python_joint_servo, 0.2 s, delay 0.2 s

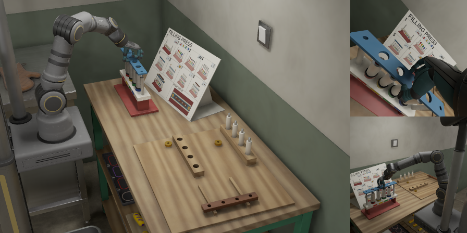R joints -1 17 45 103 -52 46 75, 462 281 198, 0 4 -100, 100 -1 0, 23, tips 13 15 91, 14 62 92, 5 38 52. Torso joints 581. Base. Camera -38 -1507 1085, 31 78 -54, 93 -37 0
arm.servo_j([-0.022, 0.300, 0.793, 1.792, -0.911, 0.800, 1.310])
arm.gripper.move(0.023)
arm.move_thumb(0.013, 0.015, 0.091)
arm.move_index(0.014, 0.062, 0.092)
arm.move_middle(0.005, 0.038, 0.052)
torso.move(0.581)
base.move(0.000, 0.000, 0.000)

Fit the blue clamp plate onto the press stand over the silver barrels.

arm.servo_j([-0.026, 0.304, 0.788, 1.797, -0.920, 0.794, 1.320])
arm.gripper.move(0.008)
arm.move_thumb(0.014, 0.028, 0.087)
arm.move_index(0.016, 0.048, 0.087)
